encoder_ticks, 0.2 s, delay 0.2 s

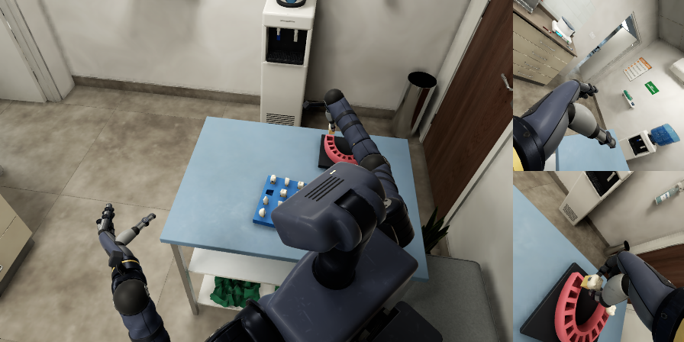R joints 49 48 -15 52 18 -77 23, 577 -668 979, -21 -11 -97, 69 -72 -7, 16, tips 14 25 124, 15 67 125, 6 45 63, -10 43 56, -22 42 51. L joints 11 18 15 139 40 -66 87, 510 217 1228, 58 -81 -5, -81 -58 5, 96, tips 15 12 123, 21 -106 124, 4 -106 125, -13 -107 122, -28 -104 102. Torso joints 766. Base. Camera -101 321 1997, 50 -43 -75, -64 -77 1
2602,2595,1878,2639,2252,1176,2307,16,14,25,124,15,67,125,6,45,63,-10,43,56,-22,42,51,2177,2254,2213,3634,2499,1297,3033,96,15,12,123,21,-106,124,4,-106,125,-13,-107,122,-28,-104,102,766,0,0,2048

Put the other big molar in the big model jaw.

2583,2591,1883,2639,2249,1198,2325,1,15,44,119,18,48,120,6,45,62,-10,44,55,-22,42,50,2177,2254,2213,3634,2499,1297,3033,96,15,12,123,21,-106,124,4,-106,125,-13,-107,122,-28,-104,102,766,0,0,2048
